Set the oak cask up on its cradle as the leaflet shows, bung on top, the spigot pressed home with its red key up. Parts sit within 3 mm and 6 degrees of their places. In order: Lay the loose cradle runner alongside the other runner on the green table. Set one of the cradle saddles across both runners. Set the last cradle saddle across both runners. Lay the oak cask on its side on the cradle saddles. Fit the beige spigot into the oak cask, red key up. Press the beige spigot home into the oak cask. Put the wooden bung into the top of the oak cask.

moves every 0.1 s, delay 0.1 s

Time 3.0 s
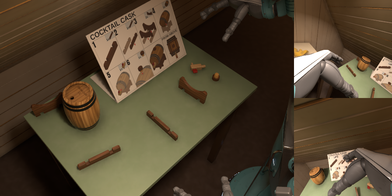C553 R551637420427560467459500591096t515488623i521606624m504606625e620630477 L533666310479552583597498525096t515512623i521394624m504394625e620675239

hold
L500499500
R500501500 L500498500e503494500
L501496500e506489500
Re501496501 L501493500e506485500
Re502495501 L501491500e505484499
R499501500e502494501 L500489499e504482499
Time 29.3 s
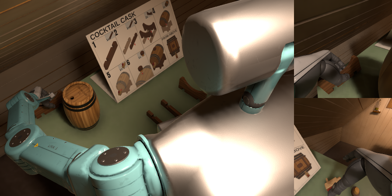C553 R564715471462587533568502574096t515488623i521606624m504606625e624638417 L407733417533593518552498415007t516466623i520442624m505445625e433659330

L500498500
L500491500
L499481500501499501500e486485489
L501467499502498500500
L505457496504497498500
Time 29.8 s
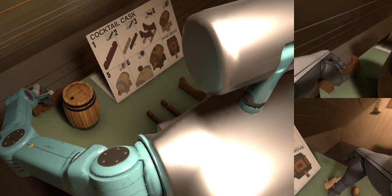C553 R564715471462587533568502574096t515488623i521606624m504606625e624638417 L407725418532593520553500415007t516466623i521443624m505445625e427653325

L510452494507494497500
L515449492510491496500
L518448491511490495500
L520448491511490494500
L525451492511492494500
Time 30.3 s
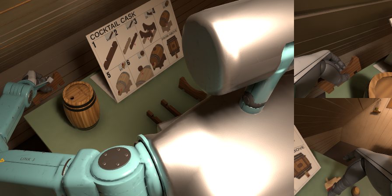C553 R564715471462587533568502574096t515488623i521606624m504606625e624638417 L414698414533585540566509425007t516466623i521443624m505445625e418641306

L531455493509495495500
L539464493505499496500
L546474495502503497500
L551486497499508497500
L554495498496511498500e500498510
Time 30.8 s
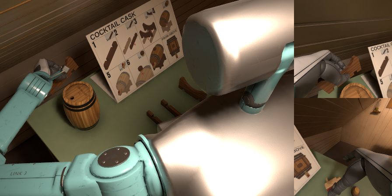C553 R564715471462587533568502574096t515488623i521606624m504606625e624638417 L436681411539580546566511426007t516466623i521443624m505445625e417640299

L555501498494513499500
L555504499493514499500
L555505499493513500500
L555502498494510502500
L556498496496504504500e508508530
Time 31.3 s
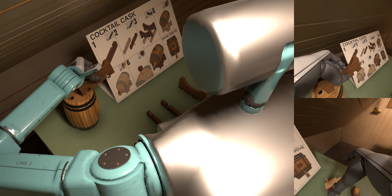C553 R564715471462587533568502574096t515488623i521606624m504606625e624638417 L465682409547584528548502412007t516466623i521443624m505445625e419642310

L557494496499498507500e512510537
L556493496501492510500
L555495496502489510500t499488496m500506498
L550508499501489508500
L544525502499490505500
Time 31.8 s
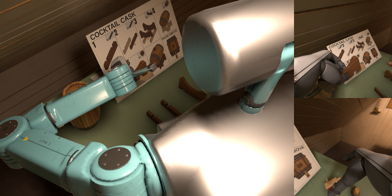C553 R564715471462587533568502574096t515488623i521606624m504606625e624638417 L494681408530590533558510419007t515466623i521443624m504445625e432651335

L537539505496493502500e538525529
L530545507495495499500e532522518
L526547508495497498500e529522512
L525547508494497498500e528522508
L523542507495498498500e526519506
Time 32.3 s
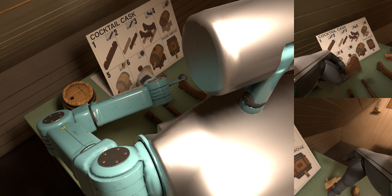C553 R564715471462587533568502574096t515488623i521606624m504606625e624638417 L511705411527592528566503425007t515466623i521443624m504445625e449664345

L519536505496498498500e522515503
L512532503e516512500
L506528502499499499500e511510498
L502523501e506508497
L500518500
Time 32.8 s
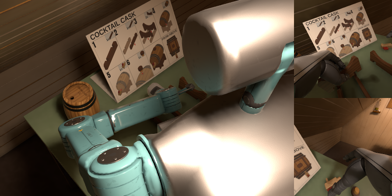C553 R564715471462587533568502574096t515488623i521606624m504606625e624638417 L517721413528593524567499426007t515466623i521443624m504445625e457671345

L500510500
L500504500
hold
hold
hold
L500500500500501502500
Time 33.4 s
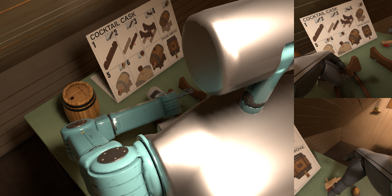C553 R564715471462587533568502574096t515488623i521606624m504606625e624638417 L517724413529593525567499426007t515466623i521443624m504445625e458672344

L500501500501504504500
L501502500501506506500
L501503500501506507500
L501503500501504505500
L500504499
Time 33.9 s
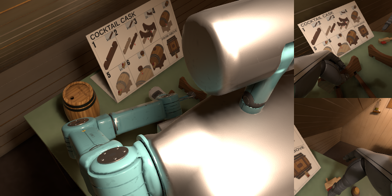C553 R564715471462587533568502574096t515488623i521606624m504606625e624638417 L517726413522595524561506421007t515466623i521443624m504445625e459671345

L499504500500501501500
L499505500
L500506500
L501506500
L500505500
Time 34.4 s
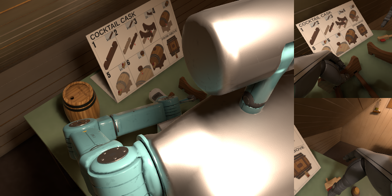C553 R564715471462587533568502574096t515488623i521606624m504606625e624638417 L517728413521595524560507420007t515466623i521443624m504445625e459672345

L500506500
L500506500
L500506500
L500505500
L500505500
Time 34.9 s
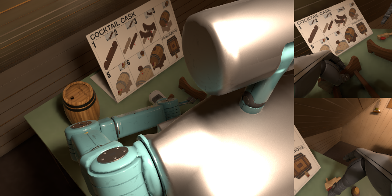C553 R564715471462587533568502574096t515488623i521606624m504606625e624638417 L517731413521595524560507420007t515466623i521443624m504445625e460673344

L500505500
L500504499e500499501
L500503499
L500502500
hold
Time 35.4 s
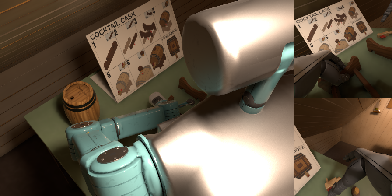C553 R564715471462587533568502574096t515488623i521606624m504606625e624638417 L517733413521595524560507420007t515466623i521443624m504445625e460673344

hold
R498502493t500505501i500495501m500494500 L500503500t500494498i500503499m500504498
R495504485t500511501i500489501m500489500 Lt501500500i500500501m500501500
R493505478t500511501i500488501m500488500e501511497 Lt500501500i500499500m500499500
R491506474t500513500i500488500m500488500e503518494 L500500500t500501500i500498500m500498500
R491507472t500512500i500489500m500488500e502520493 L499492499t499502500i500498500m500497500
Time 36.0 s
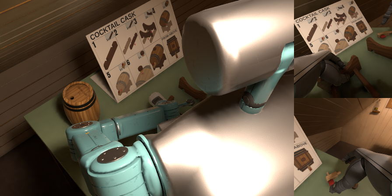C553 R561717463462587533568502574078t515500624i521592626m504594625e624642416 L517733413521595524560507420010t516468624i521441624m504443626e461673344

R491507471t500512500i500489500m500488500e500519494 L497483498501500500500t500502500i500497500m500497500
R490507471500499500500t500513500i500489500m500488500e500521493 L494474495502503501500t500509500i500490501m500488500
R490507471t500512500i500489500m500488500e500524490 L490469492502506502500i500489501m500487500
R490507471t500506500i500494500m500493500e499525489 L486473491504510503500i500492501
R491507471t501511499i500492499m500496499e496523490 L483481489506514504500t500503501
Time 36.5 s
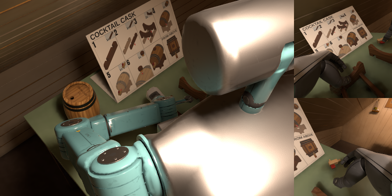C553 R556720447462587532567502574044t515518624i521576626m504576625e624654411 L513721410521594526553512416031t516476624i521430625m504430625e451668343

R491507472t500499500i500497500m500498500e496522489 L481486489506516504500i500499500
R491507473t500503500i500497500m500497500e495520490 L481486489507516504500i500499500
R493506478t501516497i500488498m500493499e495516492 L482486489507516505500
R495504484t500501500i500499500m500498500e496512494 L482487488506516505500
R497502492i500502500e499508495 L482488489506516505500
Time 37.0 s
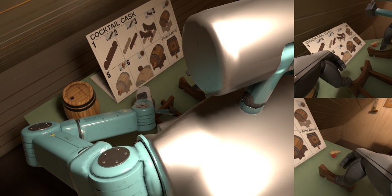C553 R552723435462587532567502574024t516529623i521566624m504570625e622663407 L503713404521593531525526407033t515477625i521429625m504429626e435659333

Re501506495 L482490489507516504500
R500500499 L481491489507516504500
L481492489506516505500
R500500500 L482494489506516505500
L482495490507516504500
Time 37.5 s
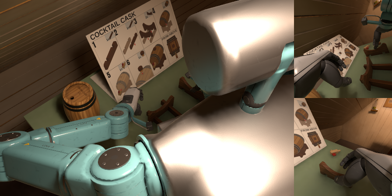C553 R552724434462587532567502574036t515521624i521572625m504572625e622665405 L493708398523590536494538408033t515477625i521429625m504429626e423649319

L481497489507516504500
L481497489507516504500
L482498489506516504500
L482498489506516505500
L484498490506515504500
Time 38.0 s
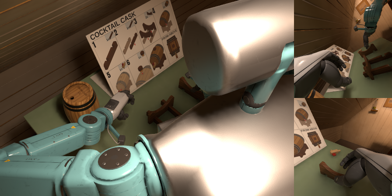C553 R552724434462587532567502574036t515521624i521572625m504572625e622665405 L483706393527588540464548420033t515477625i521429625m504429626e419645305

L486499492505513503500
L489500494503509502500
L493500496502505502500
L496500498501503501500
hold
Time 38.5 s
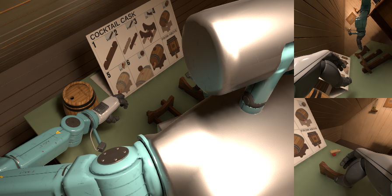C553 R552724434462587532567502574036t515521624i521572625m504572625e622665405 L478706390529587541450550429033t515477625i521429625m504429626e419647298

hold
hold
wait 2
R497506502t500503500i500498500m500498500
R494512505t500508500i500492500m500492500
R493515506t500512500i500489500m500489500
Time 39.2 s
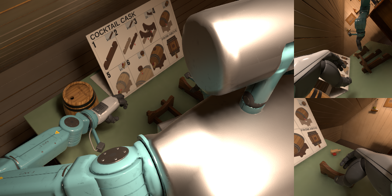C553 R550726435462587532567502574031t515524624i521570625m504570625e620666405 L478706390529587541450550429033t515477625i521429625m504429626e419647298

R494515506t500502500i500499500m500499500
R494514505t500507498i500496499m500498499e495511493
R495512505t500502500i500496500m500497500e496511492
R497508503t500502500i500497500m500498500
Rt500506499i500496499m500497500
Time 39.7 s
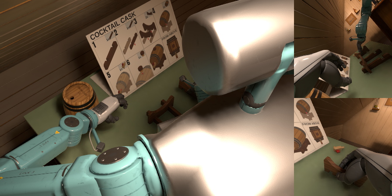C553 R548733437462587532567502574015t515532624i521562625m504562625e617670403 L478706390529587541450550429033t515477625i521429625m504429626e419647298

Rt500501500i500499500m500498500
Rt500502500i500498500m500499500
Rt500505499i500495499m500498499
Rt501512496i499491497m500496498
Rt501513496i499491497m500495498
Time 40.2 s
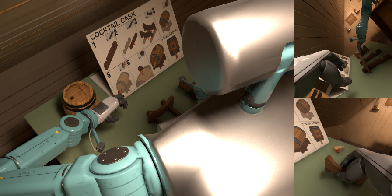C553 R548733437462587532567502574009t515536623i521559625m504560624e617670402 L478706390529587541450550429033t515477625i521429625m504429626e419647298

hold
hold
R500491500i500492497
R500481499500499500500i500491497m500496499
R500473495500495500500
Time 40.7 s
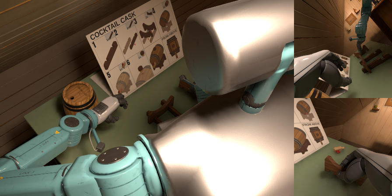C553 R548729437462587532567502574008t515536623i521558624m504559624e618669403 L478706390529587541450550429033t515477625i521429625m504429626e419647298

R501471490500491500500
R502480485500487500500e518486504
R502491481500483500500e519488501
R502497479500481500500e521489499
R502498478500481500500e521490497
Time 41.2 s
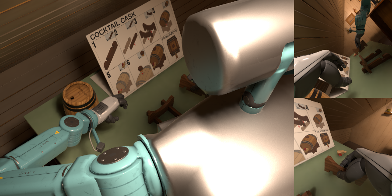C553 R548720429455587522546501589007t515536623i521558624m504559625e628663404 L478706390529587541450550429033t515477625i521429625m504429626e419647298

R501497478500481500500e520489497
R501497478500481500500e518489497
R499497480500481500500
R497497480500481500500
R495497481500481501500
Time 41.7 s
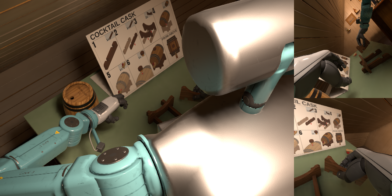C553 R548719417451587505512501599007t515536623i521558624m504559625e637658403 L478706390529587541450550429033t515477625i521429625m504429626e419647298

R494497482500481501500
R492498483500481500500
R490497483500481500500
R488497484499481500500e499491505
R486497484499481500500e496491508
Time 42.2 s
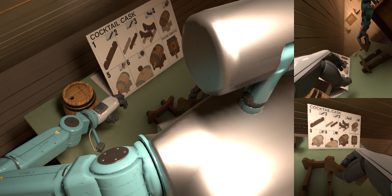C553 R543718406451587487477501597007t515536623i521558624m504559625e640654403 L478706390529587541450550429033t515477625i521429625m504429626e419647298

R484496485500481500500e493493508
R483497485500481500500e491495508
R483497486500481500500e489494510
R483497487500482500500e487494511
R484497488500483500500e486493511
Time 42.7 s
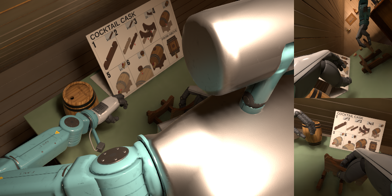C553 R534716398459587472445501584007t515536623i521558624m504559625e635650408 L478706390529587541450550429033t515477625i521429625m504429626e419647298

R486499489500485500500
R489508492500489500500
R493516494500493500500
R497519497
R499516499500499500500
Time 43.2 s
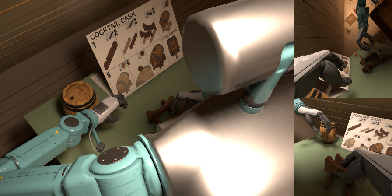C553 R530721394465587465431501572007t515536623i521558624m504559625e629652410 L478706390529587540450550429033t515477625i521429625m504429626e419647298

R500510500
R500504501
R500501501
R500500500
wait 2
R500501499501501500500
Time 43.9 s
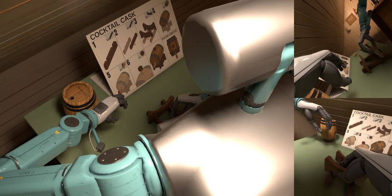C553 R529724394465587465431501572007t515536623i521558624m504559625e629653410 L478706390529587541450550429033t515477625i521429625m504429626e419647298

R501504498503504501500
R501505497504505501500
R501505498503504501500
R500505500
R500506500
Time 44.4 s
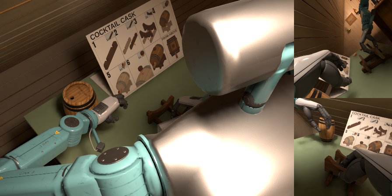C553 R530726393462588471435497576007t515536623i521558624m504559625e630658407 L478706390529587541450550429033t515477625i521429625m504429626e419647298

R499505500
R500505500
R500505500t502512496m500495498
R500506500
R500506500
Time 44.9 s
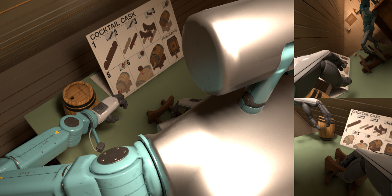C553 R529729393462588471435497576007t515536623i521558624m504559624e629660406 L478706390529587541450550429033t515477625i521429625m504429626e419647298

R500506500
R500506500
R501506500e497500501
R501506500e497500501
R501506501e499502500 L500500500
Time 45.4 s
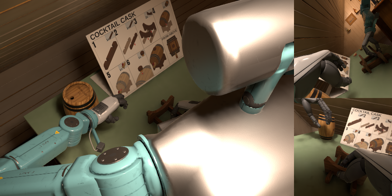C553 R529731393461588471435496576007t516536623i521558625m504559624e628661406 L478706389529587541450550429033t515477625i521429625m504429626e419647298

R501506501e499503499
R501499500
R501498500
hold
hold
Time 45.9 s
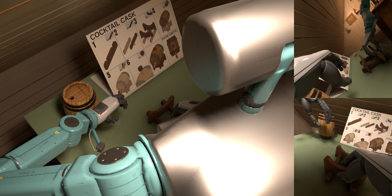C553 R530732393462588471435497576007t516536623i521558624m504559624e628661406 L478706389529587541450550429033t515477625i521429625m504429626e419647298

hold
Rt499512496i500492498
R500499501
R501497501499499502500
R501496501498499504500
R502496502495499506500
R502496502494500506500
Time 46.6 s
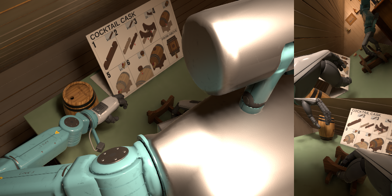C553 R530731394459585469434496575007t516536623i522558625m504559625e631660405 L478706389529587541450550429033t515477625i521429625m504429626e419647298

R501497501496500504500
hold
hold
R500502500
R500504500
